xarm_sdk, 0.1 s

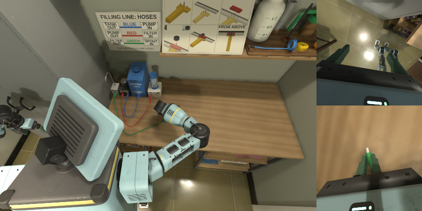R 473 -454 15, 10 -46 -88, -98 -22 0, 14. L 327 371 237, 0 0 -100, 0 -100 0, 110. Base. Camera -55 -367 1030, 53 2 -85, -5 -100 -6
right.set_servo_cartesian([472.6, -454.3, 15.3, -180.0, -28.3, -77.5])
right.set_gripper_position(110)
left.set_servo_cartesian([327.2, 370.9, 236.9, -180.0, 0.0, 0.0])
left.set_gripper_position(850)
base.move(0.0, 0.0, 0.0)

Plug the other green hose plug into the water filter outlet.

right.set_servo_cartesian([474.4, -452.2, 43.3, -180.0, -28.3, -75.0])
right.set_gripper_position(2)
left.set_servo_cartesian([327.6, 370.7, 237.1, -180.0, 0.0, 0.0])
